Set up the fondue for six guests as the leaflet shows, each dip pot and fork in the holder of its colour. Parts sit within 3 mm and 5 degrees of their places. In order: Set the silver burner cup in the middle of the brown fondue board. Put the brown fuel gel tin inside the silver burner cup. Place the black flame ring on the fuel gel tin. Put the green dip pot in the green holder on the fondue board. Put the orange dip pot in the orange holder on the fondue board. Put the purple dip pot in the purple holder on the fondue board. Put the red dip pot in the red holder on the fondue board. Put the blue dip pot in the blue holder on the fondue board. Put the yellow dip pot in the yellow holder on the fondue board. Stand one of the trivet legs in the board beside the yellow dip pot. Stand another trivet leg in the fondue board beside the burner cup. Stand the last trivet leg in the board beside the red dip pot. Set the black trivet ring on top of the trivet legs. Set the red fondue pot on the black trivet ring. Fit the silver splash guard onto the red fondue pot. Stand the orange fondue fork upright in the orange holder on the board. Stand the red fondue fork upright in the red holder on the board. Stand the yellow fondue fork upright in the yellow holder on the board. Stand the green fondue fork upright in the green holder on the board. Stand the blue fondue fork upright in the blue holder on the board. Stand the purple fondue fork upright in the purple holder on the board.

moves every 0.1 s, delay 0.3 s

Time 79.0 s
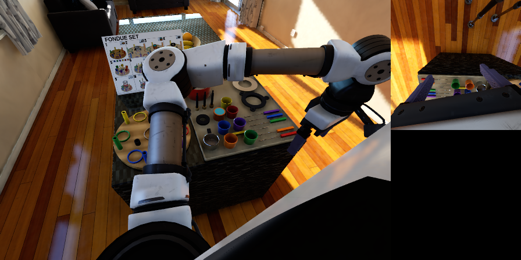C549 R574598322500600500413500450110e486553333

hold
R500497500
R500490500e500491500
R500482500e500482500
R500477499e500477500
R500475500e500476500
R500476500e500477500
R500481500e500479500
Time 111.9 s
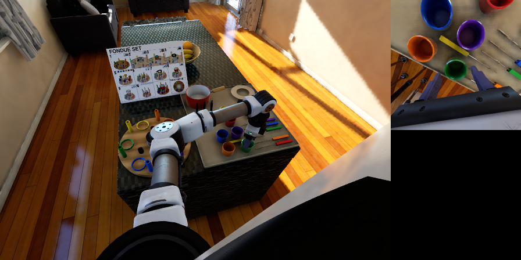C549 R560662371499600500551500586070e479606331

R500515500
R500507499
R500502500
hold
R500500501500500500475
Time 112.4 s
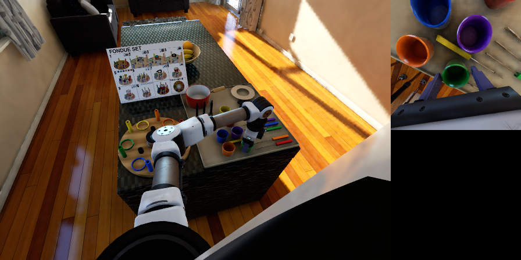C549 R560670371499600500551500586070e479609330

hold
hold
hold
hold
hold
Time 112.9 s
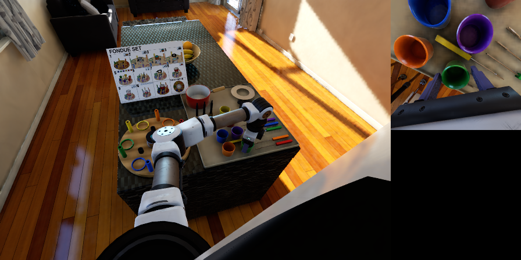C549 R560671371499600500551500586066e480609330

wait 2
R500491500
R499481500
R494470500
R487465499
R474466500
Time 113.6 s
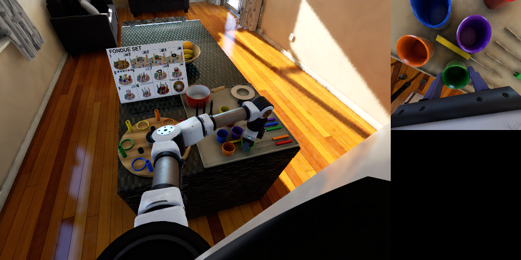C549 R560669371499600500551500586057e479608330

R462470501e468493495
R454476501
R451482500
R450485501
R449487501e458483486
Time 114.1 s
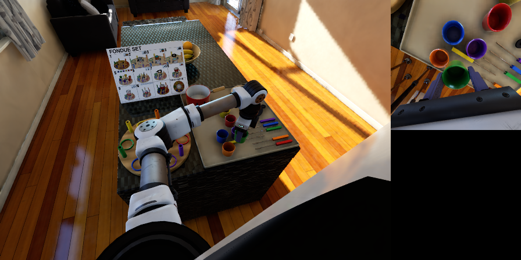C549 R546651372500600501551500586057e469602330

R449490501e459482484
R448492501e462488481
R448494501e466496479
R448494501
R448495501
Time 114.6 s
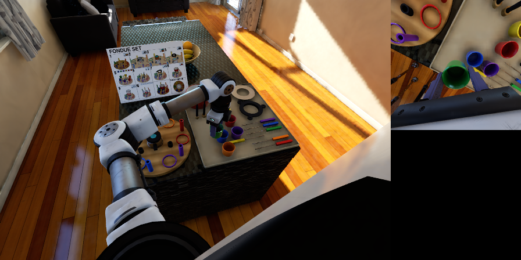C549 R522644372500600501551500586057e447596323

R448496501
R447498501
R447500501
R448501501
R448501501
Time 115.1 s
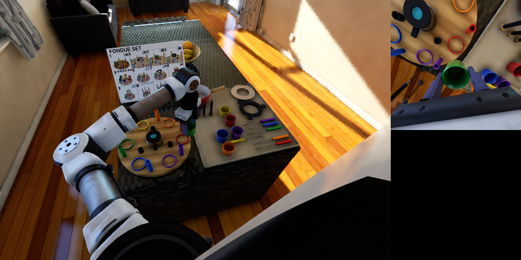C549 R490641373500600500551500586057e429594310

R448503501
R448504501e486502479
R448506502
R448508502
R449510501
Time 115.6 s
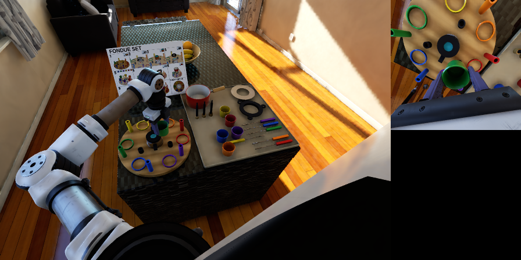C549 R462642373500600500551500586057e417593297

R450512501
R451517501
R454521501
R463524501
R473525500
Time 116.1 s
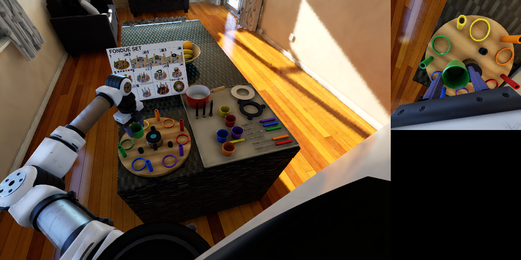C549 R434648374500600500551500586057e412594288

R485522500
R494517500
R498509500
R500502500
hold
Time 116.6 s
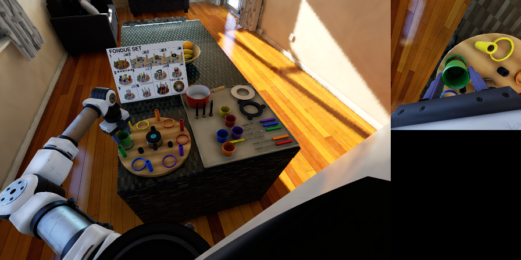C549 R419660374500600500551500586057e411598284

hold
R501501500
R501503500
R501505500
R500506500
R500508500
R500509500
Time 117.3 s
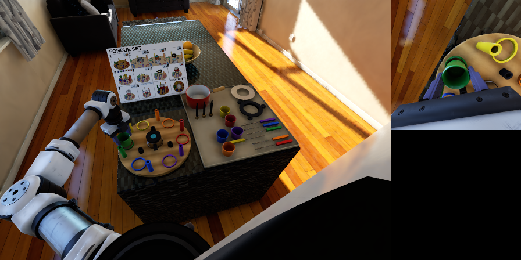C549 R418663374500600500551500586057e411600284

R500507500
R500504500
hold
hold
hold
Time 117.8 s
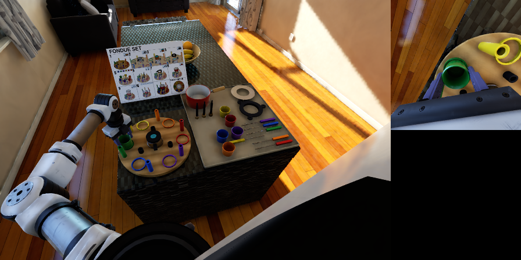C549 R419667374500600500551500586057e412602284

R500500500500500500510
R500500500500500500509
hold
hold
hold
hold
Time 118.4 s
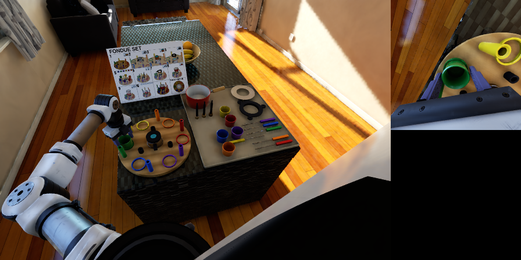C549 R419667374500600500551500586066e412602284

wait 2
R500490500
R501479500
R504469500
R511465499e497488500
R527469498
R544479497
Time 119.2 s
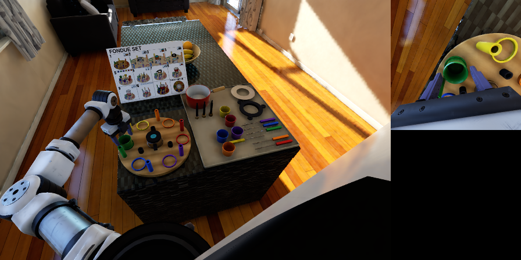C549 R419661374500600500551500586066e411600284

R553487497
R555492496500500500504
R555495496
R556497496
R556498497
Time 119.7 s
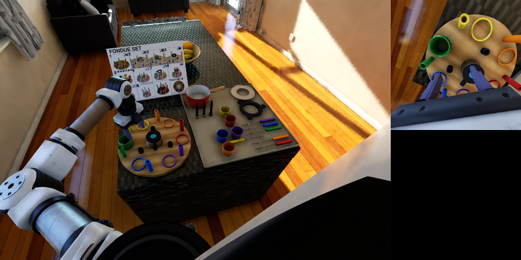C549 R439648373499600500551500586066e411595286

R556499497e515507521
R556501496
R556502496
R555503496
R555504496
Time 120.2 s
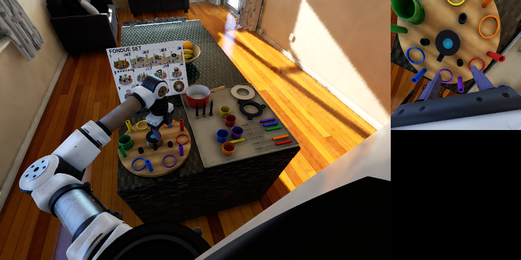C549 R469647371499600501551500586070e417597296

R555505497
R555506497
R555507497
R555509496e535508524
R554512496
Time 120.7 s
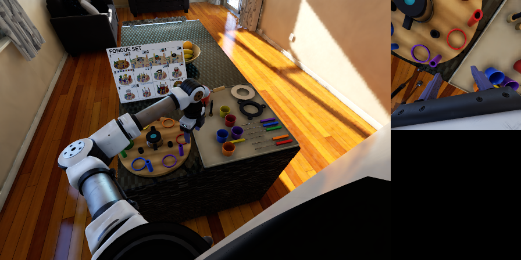C549 R500649369499600500551500586070e430599309

R552515497
R545517497
R536518498
R522517499
R511515499
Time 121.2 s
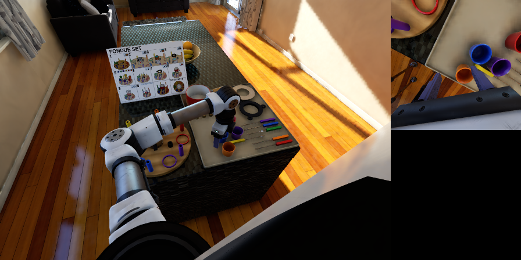C549 R529655367499600500551500586070e448602322

R504509500
hold
hold
R500504500
R500509500
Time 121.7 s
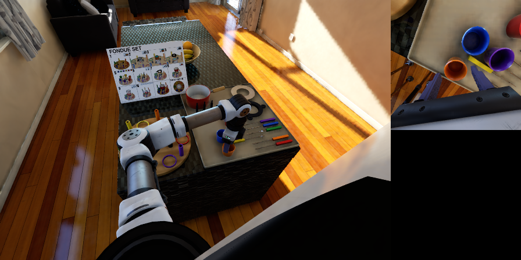C549 R537663366499600501551500586070e457606325

R500516500
R500519500500500499500
R500515500
R499508500
hold
hold
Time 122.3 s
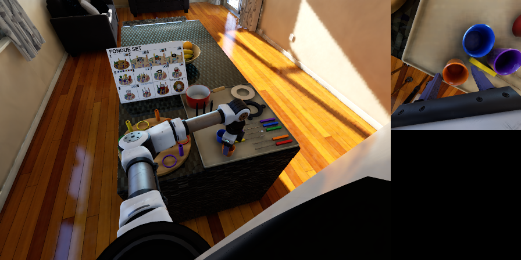C549 R537669366500600500551500586070e457609324

R500499500500500500475
hold
hold
hold
hold
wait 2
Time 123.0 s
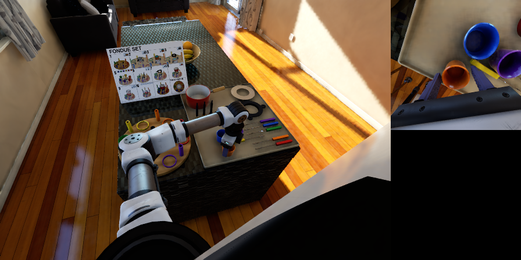C549 R537671366500600500551500586070e457610324

hold
R499491501
R497480502
R490470505
R481466510
R470467517
